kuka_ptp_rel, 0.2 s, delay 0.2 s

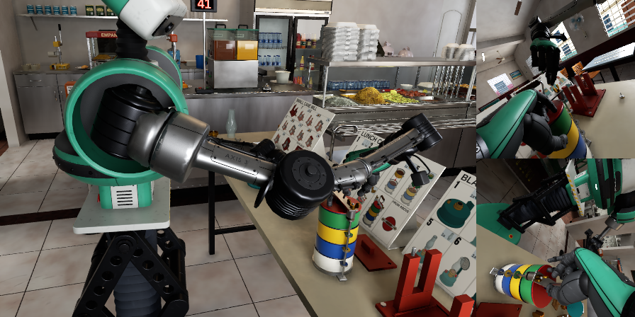R joints 67 17 -49 55 96 -108 -137, 515 -60 264, 18 46 -87, -96 27 -5, 5, tips 15 32 125, 15 62 126, 7 43 74, -10 40 65, -22 40 59. L joints 21 42 -46 116 29 -29 27, 455 9 194, 30 -45 -84, -72 47 -51, 29, tips 15 -16 125, 15 -78 125, 6 -43 74, -10 -41 66, -22 -39 59. Torso joints 410. Base. Camera 84 -799 646, 17 92 -35, 98 -17 2

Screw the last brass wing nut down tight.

R: PTP_REL {A1 -0.55, A2 1.58, A3 1.02, A4 3.31, A5 0.65, A6 0.33, A7 3.14}
R: GRIP(5.6)
L: PTP_REL {A1 0.35, A2 0.21, A3 0.29, A4 0.83, A5 0.28, A6 -0.90, A7 0.26}
L: GRIP(14.7)
